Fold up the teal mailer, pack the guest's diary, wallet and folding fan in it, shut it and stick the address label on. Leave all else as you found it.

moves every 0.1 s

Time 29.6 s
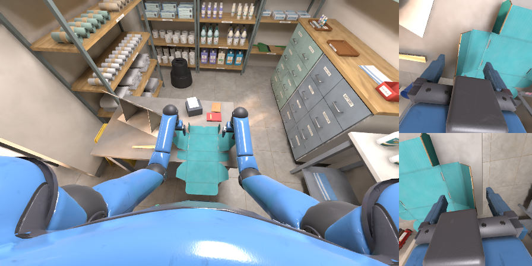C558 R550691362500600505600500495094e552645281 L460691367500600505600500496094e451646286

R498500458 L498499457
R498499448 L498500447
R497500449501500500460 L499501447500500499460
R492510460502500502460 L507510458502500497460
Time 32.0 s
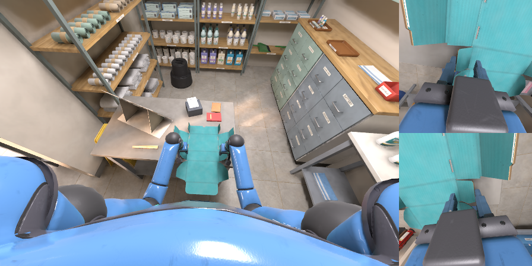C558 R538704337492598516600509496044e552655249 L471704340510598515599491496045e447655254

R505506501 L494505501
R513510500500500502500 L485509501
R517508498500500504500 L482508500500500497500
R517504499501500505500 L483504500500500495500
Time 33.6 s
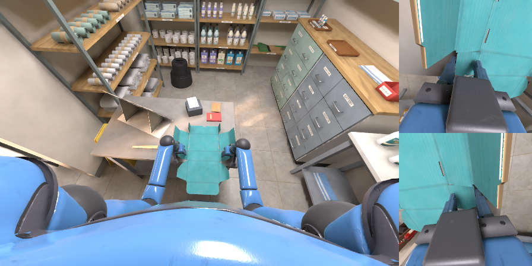C558 R543714338480597516598521496044e553655248 L468712341521597515598480497045e446655253

R494494500 L507495500
R490488500 L510491499
R486483500 L514487499
R482482501 L516485499
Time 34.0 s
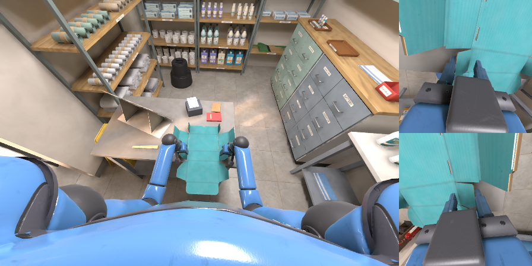C558 R539707338481597516598520496044e553655248 L473707341521597515598480497045e446655253

R478484501 L519486500
R475487501 L522488500
R475490501 L524491499
R476496501 L524496499
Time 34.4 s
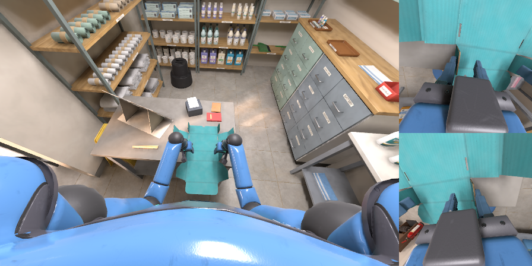C558 R530703338480597516598520496044e552655250 L481703340521597515598480496044e448655255

R478502501500500501500 L522502499500501499500
R480509501500500505500 L520509499499500495500
R482514500500500509500 L518514499499500490500
R485518500501500510500 L514518500500500490500
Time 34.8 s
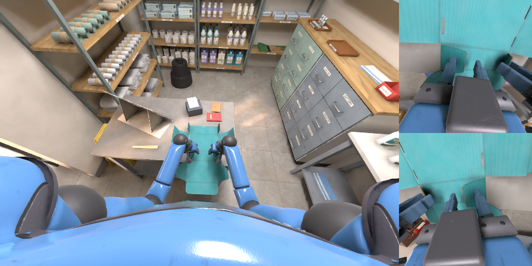C558 R521706339474595516596527496044e551655251 L490706340528595514596473496044e449655256

R489519500501500508500 L510518500500500493500
R495513500 L506512500500500496500
R499503500 L501503500500500499500
R505487500500500496500 L495488500500500504500
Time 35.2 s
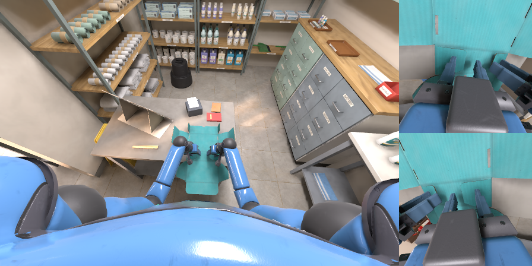C558 R518711339468593517594533496044e551655250 L493711340534593514594467496044e448655256

R513475500499500491500 L487476500500500509500
R529477499499500487500 L472477501501500513500
R540485498500500486500 L460485502501500514500
R528493499500500491500 L471493501500500509500
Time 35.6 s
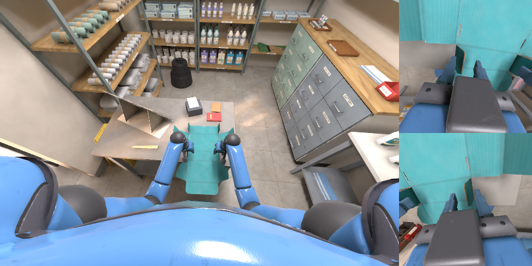C558 R529702338484597516598517496044e551655250 L482703341517597515598483496044e448655256

R510498500 L490498500
L498500500
L499500501500500501500
L500500500
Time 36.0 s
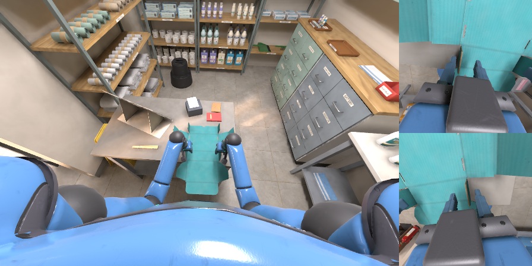C558 R531702338486598516599514496044e551655250 L479702341514598515599486496044e448655256

hold
hold
hold
R501508501512501495476 L497508501513499503476
R502516502525502491500 L494516502526498507500
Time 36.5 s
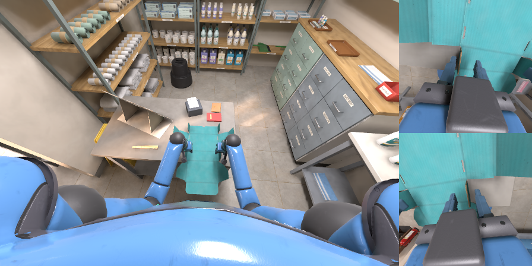C558 R532702338488597519599513496044e552655246 L479702341514597518599487496044e447655252

R502517499529502490500 L493517500530498508500
R502513498528502490500 L494513499529498507500
R500508499518501494500 L497508499518499504463
R499503500507500498467 L500503500507500501500
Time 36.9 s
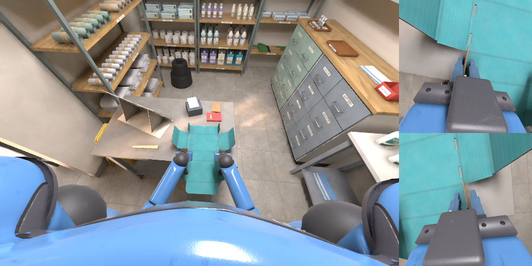C558 R532709339502584555600500496025e556655231 L476710341502584555600500496016e441655237

hold
R501502501
L499502501
R501502500499500500500 L499502501499500501500
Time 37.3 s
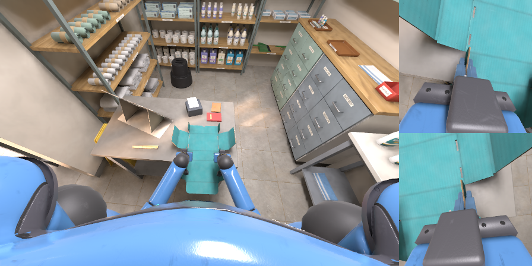C558 R532709339502582557600500496006e556655230 L477709341503582557600499496006e440655236

R501501502491500500500 L500501503492500501500
R500499504483500500500 L501499505483500501500
R500498507475500501500 L501498508475500502500
R500497509470500501500 L501497509470500502500
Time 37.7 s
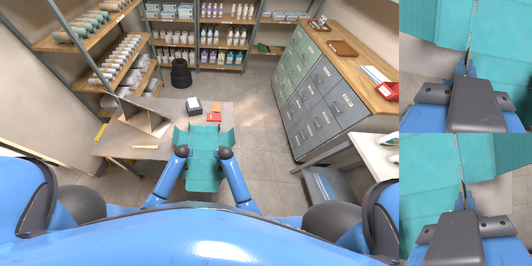C558 R532708341502592538600500496006e553655242 L477708344501592538600500496007e446655248

R500498510468500501500 L500498510468500501500
R500499511468500502500 L500499511468500501500
R500500511468500502500 L500500512468500501500
R500502511469500501500 L501502512469499502500
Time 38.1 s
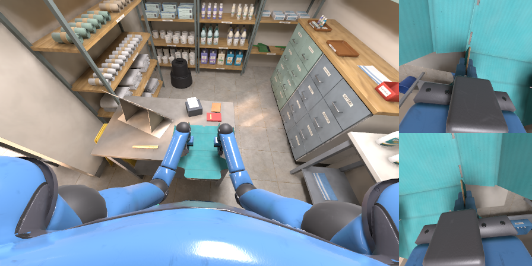C558 R532706345500600499600500496006e547650272 L477706347500600498600500496006e454650276

R500503509474500501500 L500503510474499502500
R500504507480500501500 L500504508480500501500
R501505506483500501500 L500505507483500501500
L500505503
